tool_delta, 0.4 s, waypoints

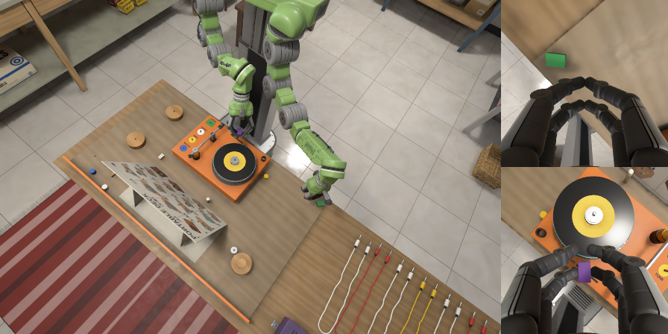R 45 936 596, 2 91 -42, -100 0 -6, 10, tips 18 -15 145, 18 11 145, -18 15 146, -18 -16 146. L 353 1039 380, 0 100 0, -96 0 -26, 0, tips 18 7 146, 18 -6 146, -18 -6 146, -18 7 146. Base. Camera 1114, 9 90 43, 100 -10 0

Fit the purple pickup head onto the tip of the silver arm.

R500500500500500500490t500515493i500480489m500475488r500525488 L500500500500500500501t500497499i500503499m500503498r500496499 B490513471
